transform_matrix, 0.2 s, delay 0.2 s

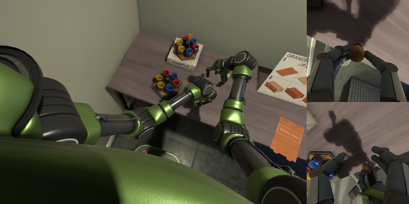R 650 -161 995, -1 -2 -100, -43 -90 2, 63, tips 0 -40 145, 12 40 147, -12 39 147. L 514 -135 911, -2 5 -100, 38 -92 -5, 27, tips 0 21 145, 12 -23 147, -12 -23 146. Base. Camera 90 19 1745, 37 13 -92, 34 -94 0
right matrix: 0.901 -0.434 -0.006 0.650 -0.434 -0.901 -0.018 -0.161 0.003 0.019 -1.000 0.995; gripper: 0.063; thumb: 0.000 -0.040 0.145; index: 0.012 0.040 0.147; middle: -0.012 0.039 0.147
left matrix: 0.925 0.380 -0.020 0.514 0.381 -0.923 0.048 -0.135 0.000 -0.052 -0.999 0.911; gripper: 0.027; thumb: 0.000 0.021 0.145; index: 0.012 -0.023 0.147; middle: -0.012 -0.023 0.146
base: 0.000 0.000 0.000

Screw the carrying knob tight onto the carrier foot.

right matrix: 0.901 -0.434 -0.006 0.650 -0.434 -0.901 -0.019 -0.160 0.003 0.019 -1.000 1.044; index: 0.012 0.040 0.146; middle: -0.012 0.040 0.147
left matrix: 0.925 0.380 -0.020 0.513 0.381 -0.923 0.049 -0.135 0.001 -0.053 -0.999 0.960; gripper: 0.012; thumb: 0.000 0.010 0.142; index: 0.012 -0.013 0.144; middle: -0.012 -0.014 0.144
